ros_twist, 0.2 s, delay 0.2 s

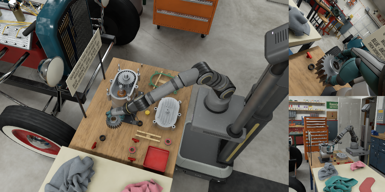R 581 321 923, 18 3 -98, 97 16 18, 51, tips 13 8 105, 22 71 106, 5 72 105. Base. Camera 273 860 2028, 15 -54 -83, -96 -28 1

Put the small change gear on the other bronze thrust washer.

twist: {linear: {x: 0.027, y: -0.150, z: 0.172}, angular: {x: 0.00, y: -0.01, z: 0.42}}
gripper: {position: 0.037}
thumb: {thumb_x: 0.000, thumb_y: 0.000, thumb_z: 0.000}
index: {index_x: 0.000, index_y: 0.000, index_z: 0.000}
middle: {middle_x: 0.000, middle_y: 0.000, middle_z: 0.000}
cmd_vel: {linear: {x: 0.000, y: 0.000}, angular: {z: 0.00}}
